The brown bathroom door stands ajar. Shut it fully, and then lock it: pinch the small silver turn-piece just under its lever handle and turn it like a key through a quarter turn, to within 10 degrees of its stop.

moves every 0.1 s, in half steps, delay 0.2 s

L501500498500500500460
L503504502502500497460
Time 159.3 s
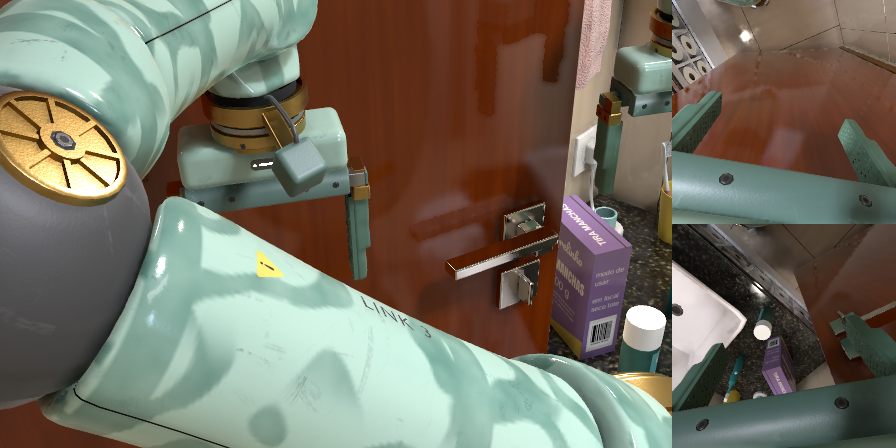C533 R573597410501600500401501484110e643544398 L484588367501600500401501484110e473528296

R501500498 L507512507509502491460
L512526514516504484460
L519538521523506477460
L530550534529508469468
L541562546534510463500
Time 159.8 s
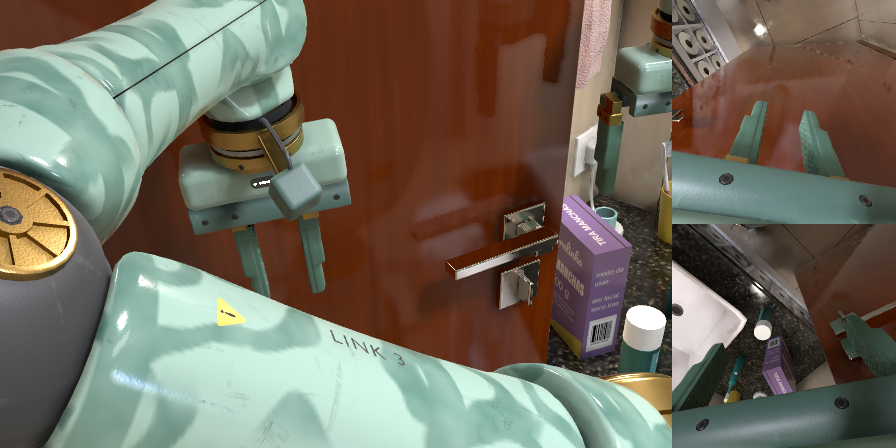C533 R573597410501600500401501484110e643544398 L486593370512599510402513488020e466537293

L554570556536512460500
L563572560537512462500
L567570558538510463500
L568570553543508464500
L567568550547504465500
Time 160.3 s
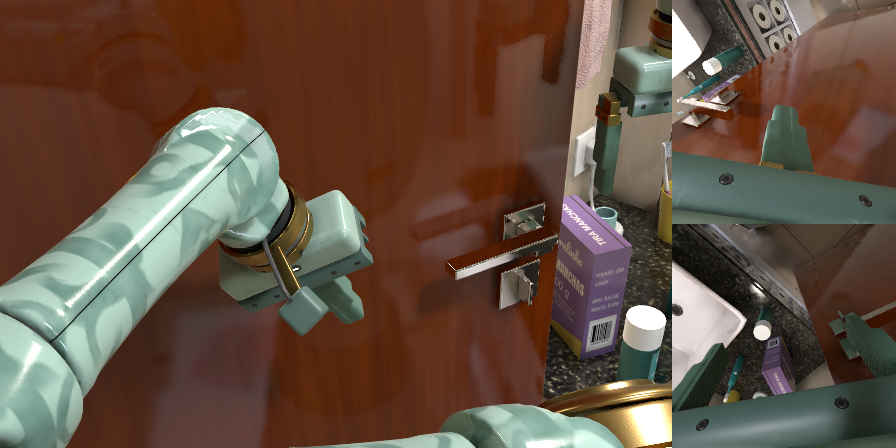C533 R573597410501600500401501484110e644544398 L499610383543583534410544505000e456562294

L568566546549500469500
L567566543549490473500
L567562543551482477500
L559546537544478483500
L542534527530476492500
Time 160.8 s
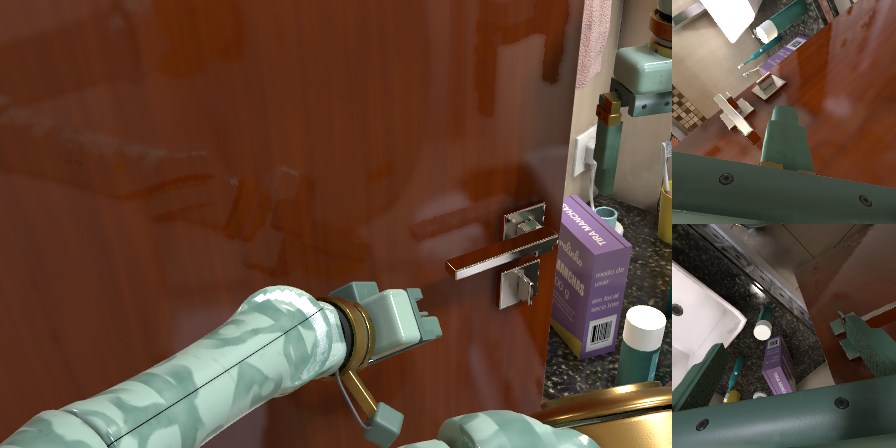C533 R573597410501600500401501484110e643544398 L517628396562547563426561528000e453576299

L528526523521476498500
L524526522519478501500
L528522533522472501500
L530522548524460505500
L521520557520454510500
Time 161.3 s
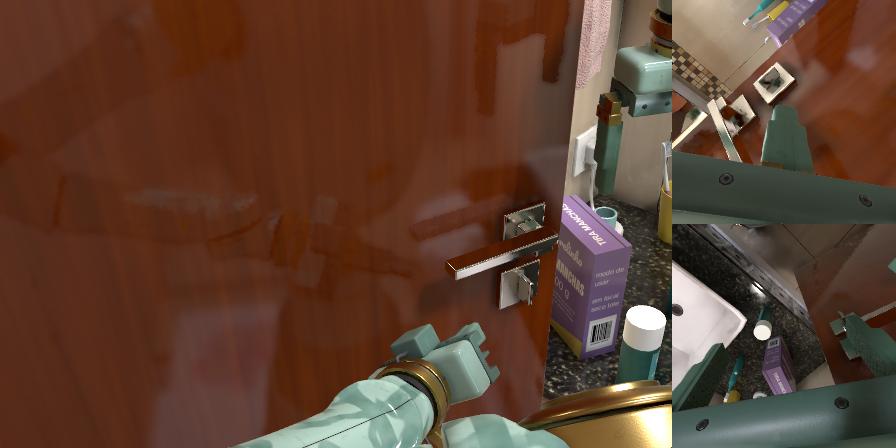C533 R573597410501600500401501484110e643544398 L528636404549524584423558528000e453594310

L501514560515456513500
L485506556511462513500
L476500551509468511500
L472498549506472512500
L470498552505472513500
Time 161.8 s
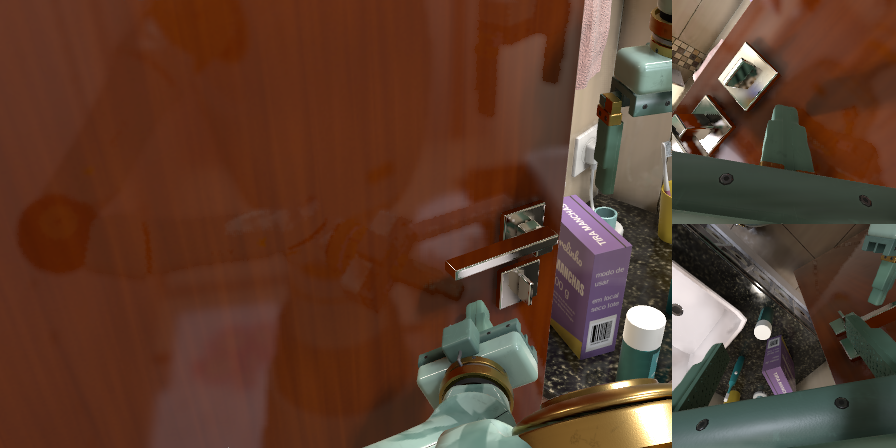C533 R573597410501600500401501484110e643544398 L530640419514512598412547507000e462616325

L464498560504470515500
L462498564503470517500
L462498564503470517500
L460498563501470516500
L460498560498468516500
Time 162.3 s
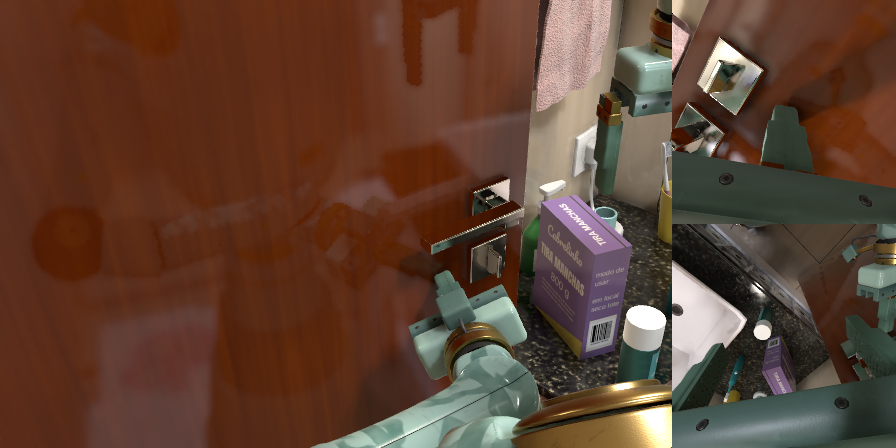C533 R573597410501600500401501484110e643544398 L521640436483508598407533482000e473625338

L459498561497468518500
L457500560497470518500
L457500557497472518500
L458500551496472517500
L462500547495474514500
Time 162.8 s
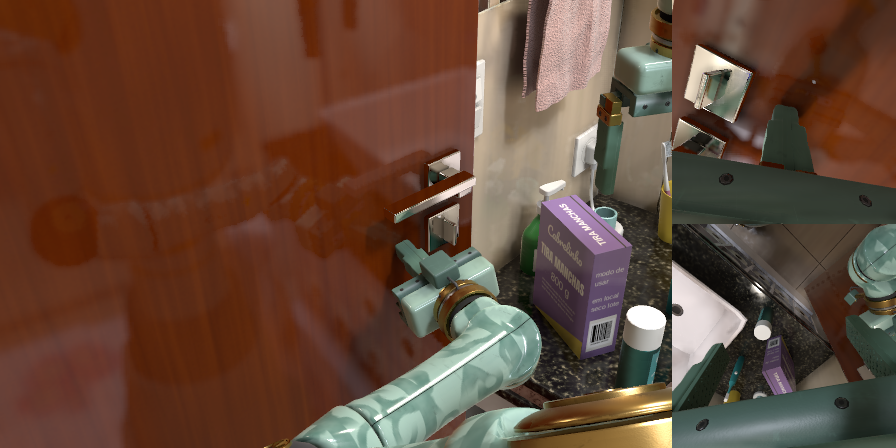C533 R573597410501600500401501484110e643544398 L509640453456504589412518456000e485628351

L465500542496476512500
L469500537495480511500
L472498532495482511500
L473498527496484509500
L477500523495486507500
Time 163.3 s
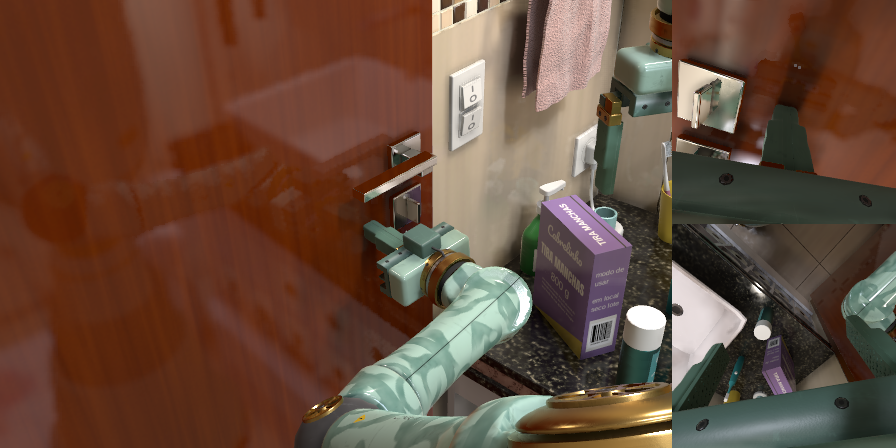C533 R573597410501600500401501484110e643544398 L501640463439501579421507439000e493628359

L482500519495488507500
L488500513497492505500
hold
L495500504
hold
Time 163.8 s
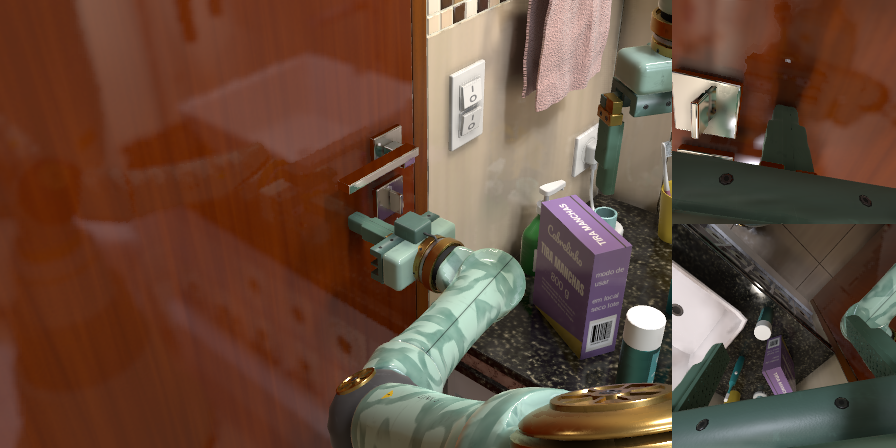C533 R573597410501600500401501484110e643544398 L496639468430500572428500430000e501626366

hold
L510500493
L524498483500500500529e498500499
L541496480
L549496486
L554498500501500498500
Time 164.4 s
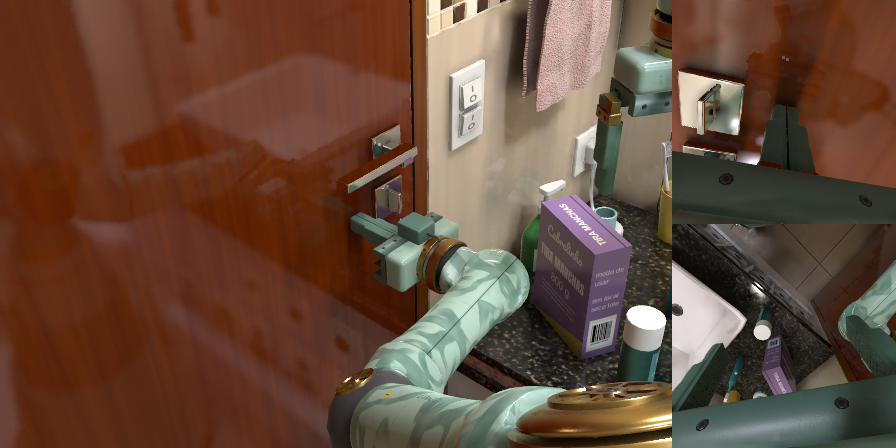C533 R573597410501600500401501484110e643544398 L498640467430500572428500430014e501626366

L552496513
R500498500 L541496525
L532498530
L516498533
L501498533
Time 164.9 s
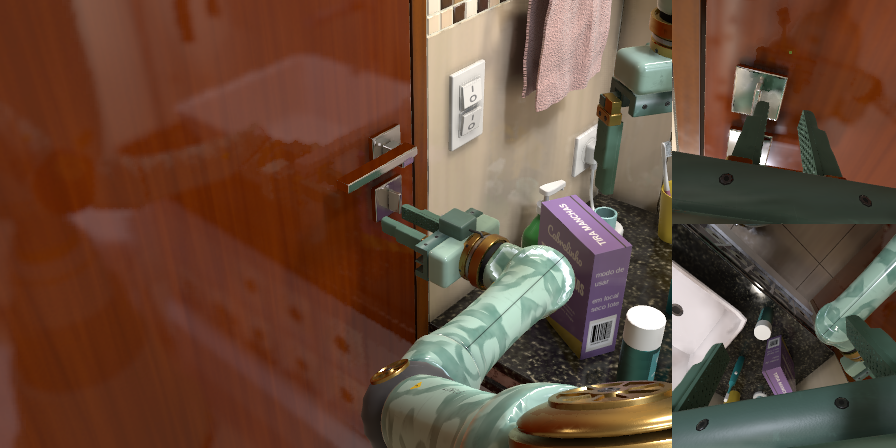C533 R573597410501600500401501484110e643544398 L511639468430500572428500430029e510626369

L487498528
L484500523
L487500515
L491498509
hold
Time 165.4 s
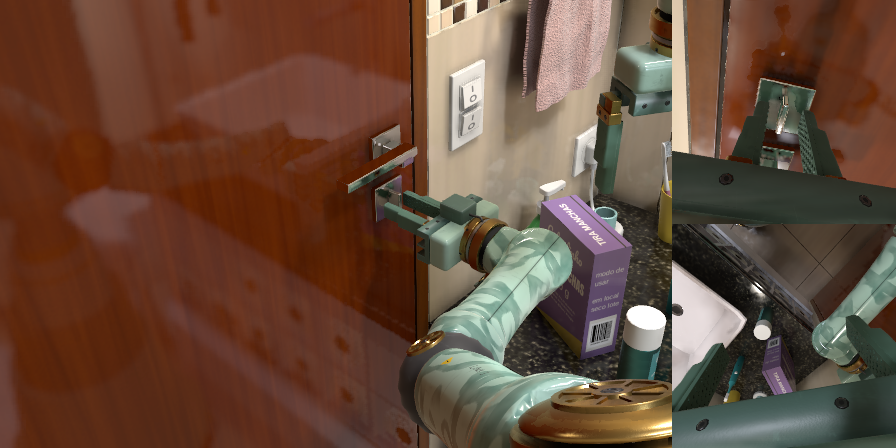C533 R573597410501600500401501484110e643544398 L511639476430500572428501430029e517623374

hold
hold
L500500500500500500471
hold
hold
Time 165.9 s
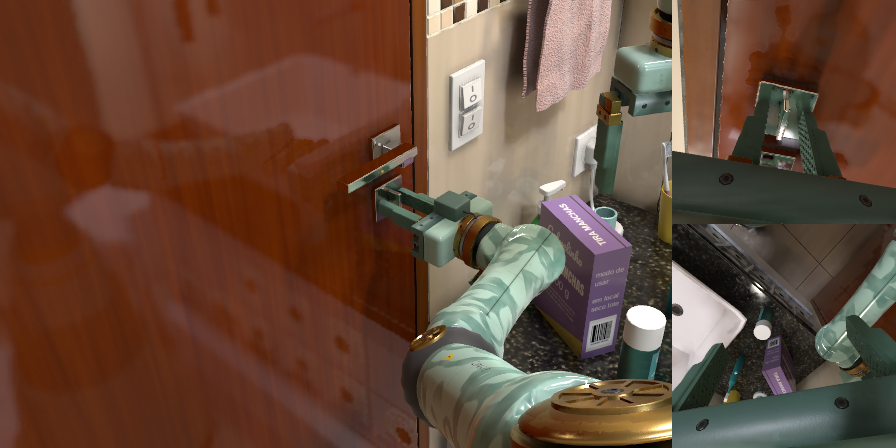C533 R573597410501600500401501484110e643544398 L510638477430500572428501430027e518622374

L500498497
hold
hold
L500498497511500488500
L500498497527500473500
L500498497544500455500e500500500
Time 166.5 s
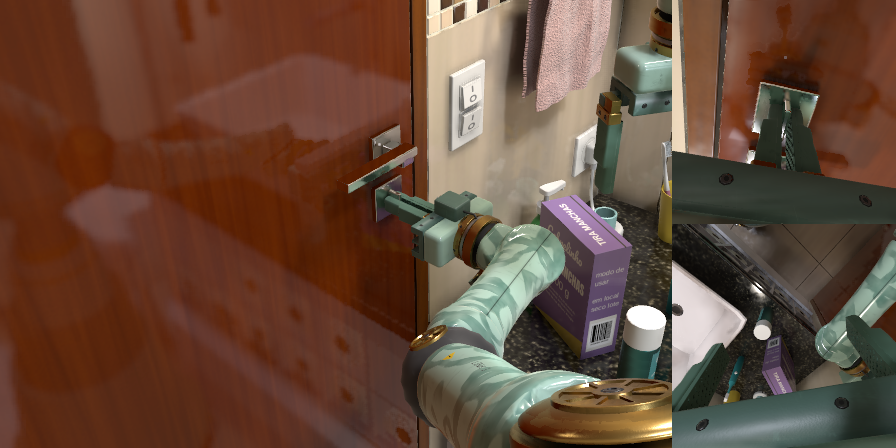C533 R573597410501600500401501484110e643544398 L510639478430500572428505431006e518622374

L500498497556500442500
L500498497566500432500
L500498497571500428500
L498500496571500428500
L498500496568500428500
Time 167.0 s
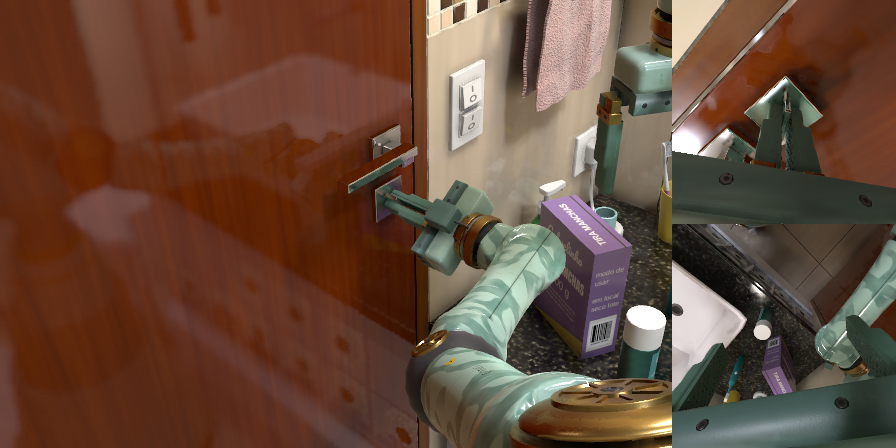C533 R573597410501600500401501484110e643544398 L510638478430500572445564447006e518623374

L498500496562500436500e498504499
L498500496552500448500
L497500498537500462500
L497502498526500474500
L495502497512500487500
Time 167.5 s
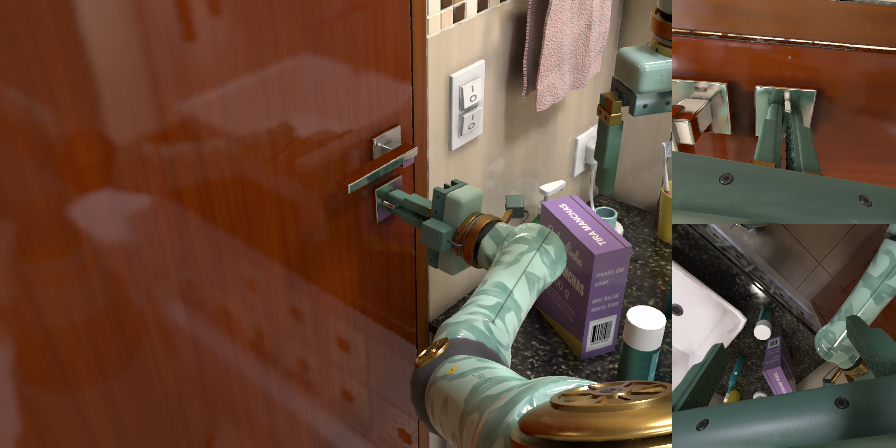C533 R573597410501600500401501484110e643544398 L510638478430500572495600495006e519625373

hold
hold
hold
L498498499500500500500
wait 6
L501498498
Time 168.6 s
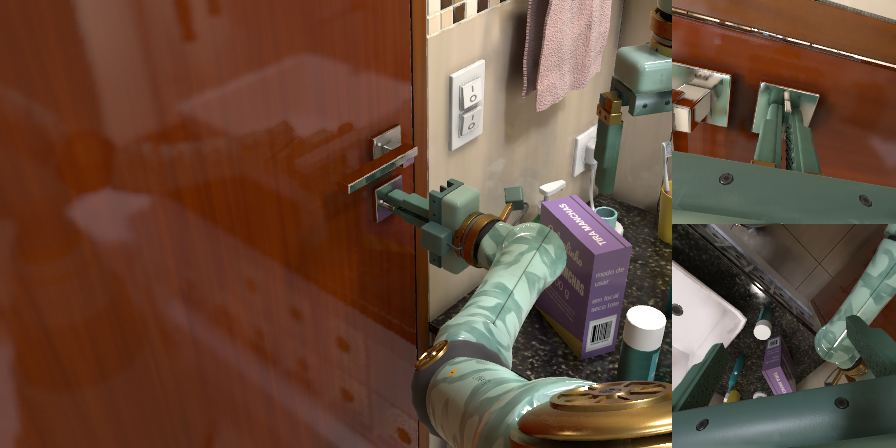C533 R573597410501600500401501484110e643544398 L510638478430500572500600500006e520625373

L500498497500500500540
L498500496501500498500
L497502498
L498502499503500500500
L502500497
L507498493
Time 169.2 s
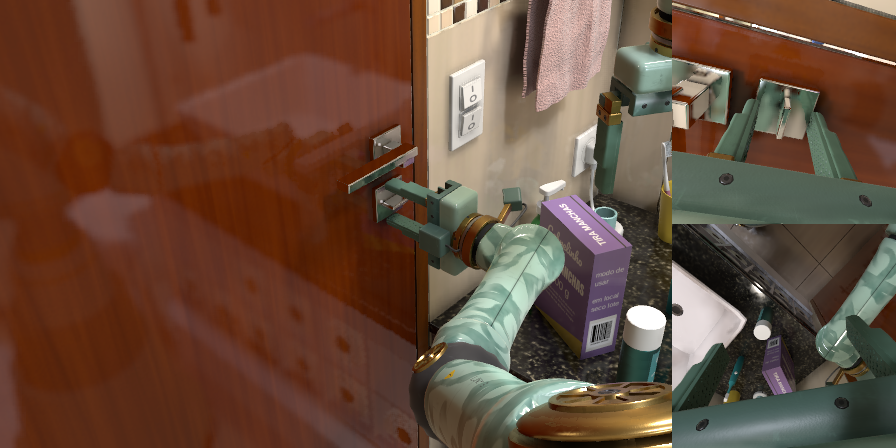C533 R573597410501600500401501484110e643544398 L509639477430500572501600501046e519625372

L514498483
L530498468
L545498454
L552498444
L552498444500498500500e501524478
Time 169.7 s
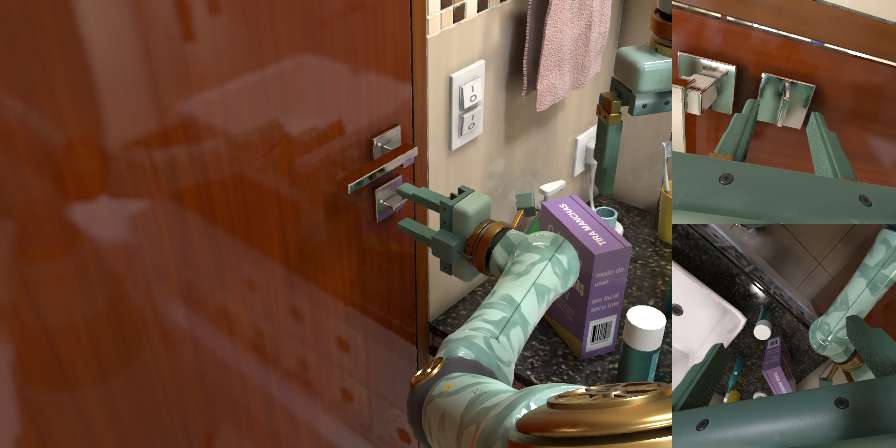C533 R573597410501600500401501484110e643544398 L514638472431500572501600501046e518628370

L545498451
L534498466
L518500481
hold
hold
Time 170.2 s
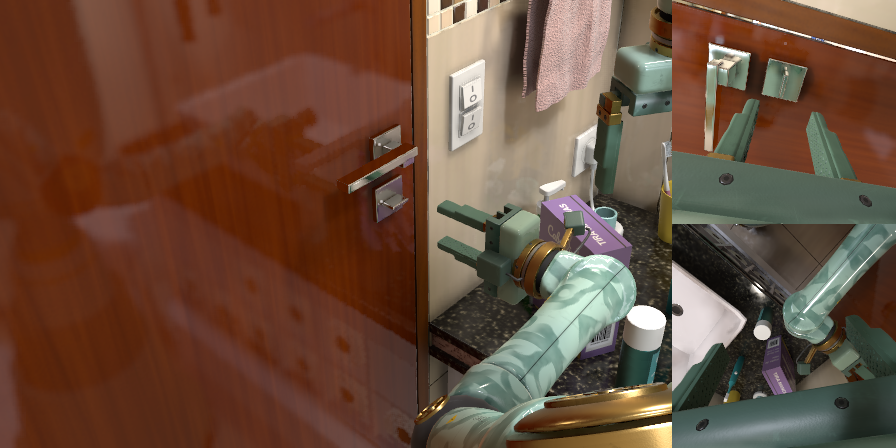C533 R573597410501600500401501484110e643544398 L526639461430500572501600501046e519634365

hold
L501498498
hold
hold
hold
hold
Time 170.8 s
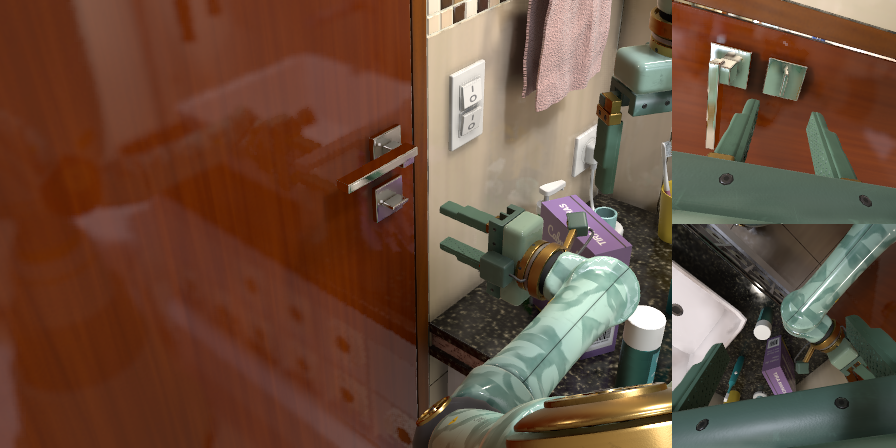C533 R573597410501600500401501484110e643544398 L526638460430500572501600501046e519635364

hold
hold
hold
hold
hold
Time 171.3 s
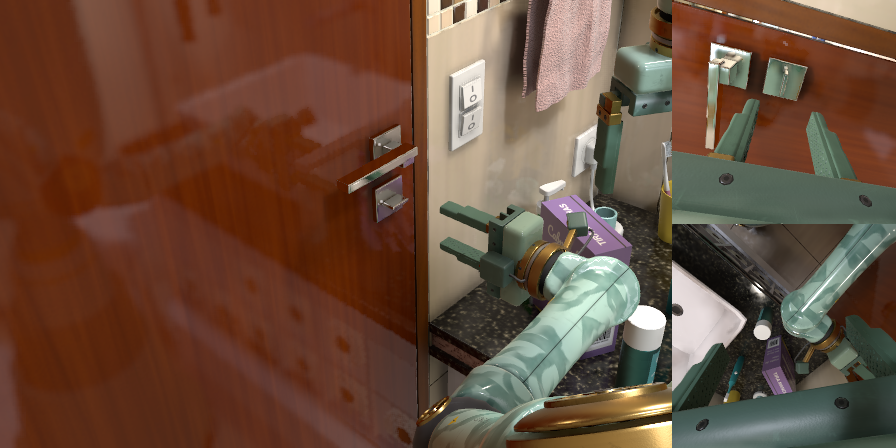C533 R573597410501600500401501484110e643544398 L526639460430500572501600501046e519635364

hold
hold
hold
hold
hold
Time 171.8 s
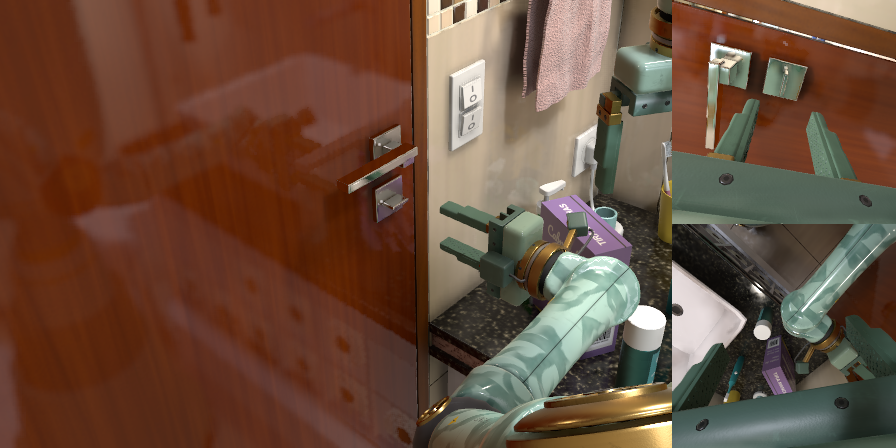C533 R573597410501600500401501484110e643544398 L526639460430500572501600501046e519635364

done
